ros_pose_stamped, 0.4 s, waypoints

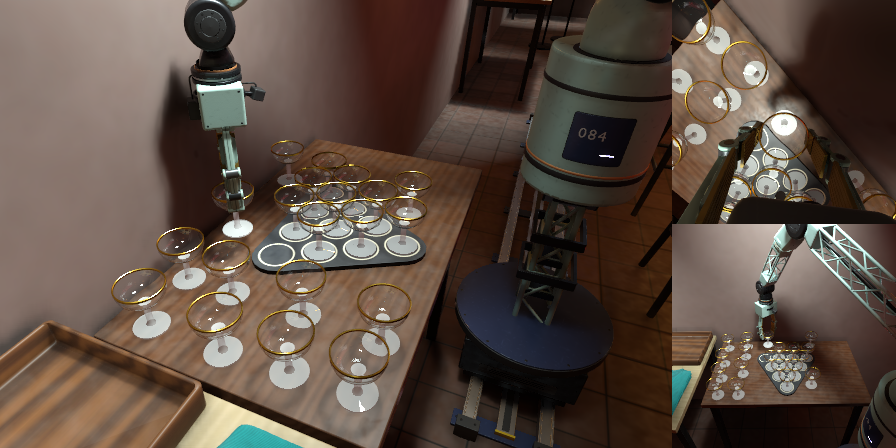R 572 -706 142, 1 -1 -100, -76 -64 0, 87. Base. Camera 1268 -163 647, -75 -33 -57, -40 92 0
pose: {position: {x: 0.5720, y: -0.7055, z: 0.1424}, orientation: {x: 0.907, y: -0.421, z: 0.005, w: 0.002}}
gripper: {position: 0.0869}
base: {forward: 0.0000, left: 0.0000, turn_left: 0.000}

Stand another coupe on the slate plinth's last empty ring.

pose: {position: {x: 0.5926, y: -0.6552, z: 0.1684}, orientation: {x: 0.934, y: -0.357, z: 0.000, w: 0.001}}
gripper: {position: 0.0777}
base: {forward: -0.0002, left: 0.0000, turn_left: 0.000}
